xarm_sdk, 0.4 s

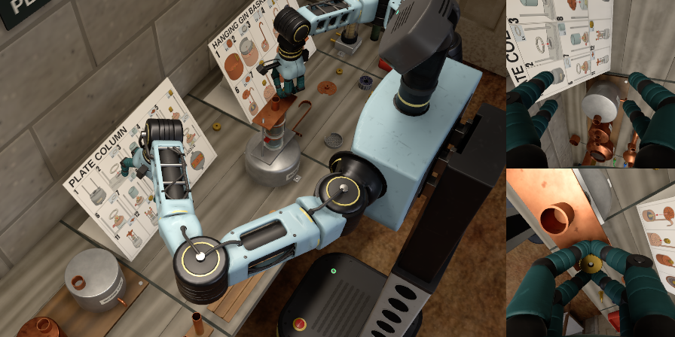R 401 -139 280, 0 0 -100, 88 -48 0, 0, tips 19 -5 131, 19 6 132, -19 6 131, -19 -5 131. L 512 304 303, 34 6 -94, -94 2 -34, 79, tips 19 48 131, 19 -47 131, -19 -48 131, -19 48 131. Base. Camera -86 756 1358, 32 -48 -82, -83 -56 0
right.set_servo_cartesian([401.0, -139.2, 280.2, -180.0, 0.0, 61.4])
right.set_gripper_position(0)
right.move_thumb(18.6, -4.8, 131.1)
right.move_index(18.6, 6.0, 131.7)
right.move_middle(-18.6, 6.1, 131.1)
right.move_ring(-18.6, -4.8, 131.3)
left.set_servo_cartesian([512.2, 304.0, 302.5, -160.0, 3.5, -89.8])
left.set_gripper_position(604)
left.move_thumb(18.6, 48.1, 130.9)
left.move_index(18.6, -47.5, 131.2)
left.move_middle(-18.6, -48.0, 131.3)
left.move_ring(-18.6, 47.6, 131.1)
base.move(0.0, 0.0, 0.0)

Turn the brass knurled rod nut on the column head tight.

right.set_servo_cartesian([400.8, -138.5, 279.8, -180.0, 0.1, -3.1])
right.move_thumb(19.0, 5.9, 126.1)
right.move_index(18.6, -10.0, 123.6)
right.move_middle(-18.6, -8.9, 124.0)
right.move_ring(-18.6, 10.1, 123.3)
left.set_servo_cartesian([512.2, 304.2, 302.5, -160.0, 3.5, -89.8])
left.move_thumb(18.6, 47.7, 130.7)
left.move_index(18.6, -47.8, 131.2)
left.move_middle(-18.6, -48.4, 131.2)
left.move_ring(-18.6, 47.8, 131.1)
